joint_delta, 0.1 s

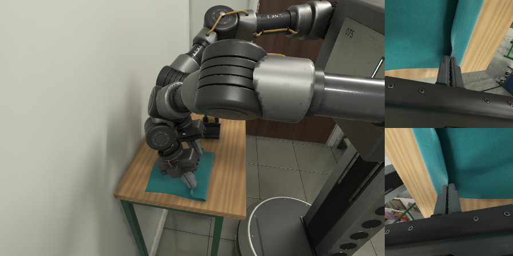R joints 91 -6 -120 62 -68 38 77, 497 -21 35, -40 6 -92, 90 -14 -40, 2. L joints 97 -3 -137 68 -58 45 62, 513 110 34, -40 6 -91, -90 14 41, 2. Torso joints 701. Base. Camera 489 521 589, 4 -77 -63, -100 -5 0

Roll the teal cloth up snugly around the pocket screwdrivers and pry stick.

R500501501502500499501520 L500499499498500501499520 B500500500
